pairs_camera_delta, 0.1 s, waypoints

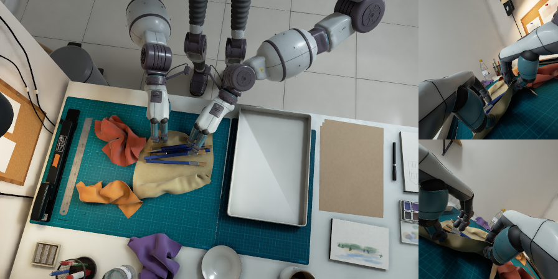R -155 -11 1026, -3 77 64, -2 64 -77, 0, tips 21 51 151, 29 66 154, 6 65 153. L -46 1 1038, -38 60 70, 33 -62 71, 30, tips 22 -34 153, 30 -84 154, 6 -83 154. Base. Camera 1038, 1 -29 -96

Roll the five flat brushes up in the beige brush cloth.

R: position x=+0 y=+1 z=+0 thumb thumb_x=+2 thumb_y=+8 thumb_z=-3 index index_x=+0 index_y=-8 index_z=-3 middle middle_x=+0 middle_y=-1 middle_z=-1 | L: position x=+2 y=-3 z=+3 rotation rx=-0.2 ry=-0.2 rz=+0.2 grip=-11 thumb thumb_x=+0 thumb_y=-5 thumb_z=+0 index index_x=+0 index_y=+8 index_z=+0 middle middle_x=+0 middle_y=+7 middle_z=+0 | base forward=+0 left=+0 turn_left=+0.0
